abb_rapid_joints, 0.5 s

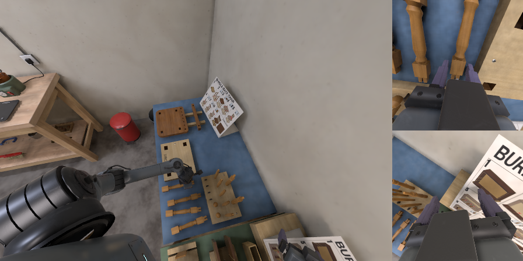R joints -18 1 2 141 -12 -86 -3, 409 -248 369, 60 -3 -80, 19 -97 18, 94. L joints -4 27 -26 87 -52 -61 -132, 305 232 31, -1 1 -100, 51 86 0, 44. Torso joints 557. Base. Head 46 57. Camera 209 50 977, 38 39 -84, 72 -69 0
T_ROB_R: MoveAbsJ [-17.9,1.3,2.1,140.6,-12.2,-85.9,-2.8], vmax, fine, tool0;
T_ROB_R: g_MoveTo 94.0;
T_ROB_L: MoveAbsJ [-3.8,27.1,-26.2,87.2,-52.1,-61.4,-132.4], vmax, fine, tool0;
T_ROB_L: g_MoveTo 43.9;
Set_torso [557.4];
Set_base [0.0,0.0,0.0];
Set_head [46.1,57.0];

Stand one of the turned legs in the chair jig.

T_ROB_R: MoveAbsJ [-17.9,1.3,2.1,140.6,-12.2,-85.9,-2.9], vmax, fine, tool0;
T_ROB_L: MoveAbsJ [-2.8,27.8,-29.2,84.4,-47.4,-58.5,-135.3], vmax, fine, tool0;
Set_base [-0.2,0.1,0.0];
Set_head [46.2,57.0];
